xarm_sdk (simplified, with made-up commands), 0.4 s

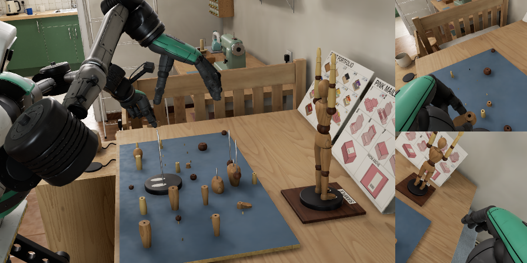R 488 -94 421, 0 -1 -100, 100 0 0, 96, tips 15 -12 123, 21 106 124, 4 106 125, -13 107 122, -28 104 102. L 429 324 227, 41 -2 -91, -7 -100 0, 4, tips 15 -33 124, 16 -60 125, 7 -45 63, -10 -43 56, -22 -42 51. Base. Camera 391 -965 679, 12 93 -36, 98 -16 -7
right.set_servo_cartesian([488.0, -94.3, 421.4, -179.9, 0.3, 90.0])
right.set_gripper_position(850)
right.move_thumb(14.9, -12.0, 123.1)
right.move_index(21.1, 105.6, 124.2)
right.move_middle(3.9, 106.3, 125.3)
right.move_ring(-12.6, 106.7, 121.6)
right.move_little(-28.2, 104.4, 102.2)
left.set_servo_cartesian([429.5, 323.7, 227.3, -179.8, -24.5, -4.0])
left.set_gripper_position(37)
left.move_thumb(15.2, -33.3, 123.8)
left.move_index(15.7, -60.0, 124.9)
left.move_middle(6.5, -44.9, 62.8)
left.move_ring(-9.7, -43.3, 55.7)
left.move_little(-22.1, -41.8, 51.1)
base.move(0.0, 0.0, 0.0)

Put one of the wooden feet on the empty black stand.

right.set_servo_cartesian([488.0, -94.2, 421.3, -179.9, 0.3, 90.0])
left.set_servo_cartesian([426.6, 331.2, 225.3, -180.0, -24.1, -0.1])
left.set_gripper_position(0)
left.move_thumb(16.3, -45.0, 120.0)
left.move_index(17.6, -48.2, 121.0)
left.move_middle(6.5, -44.8, 63.0)
left.move_ring(-9.8, -43.5, 55.5)
left.move_little(-21.5, -41.1, 51.4)
base.move(0.1, -0.1, 0.0)
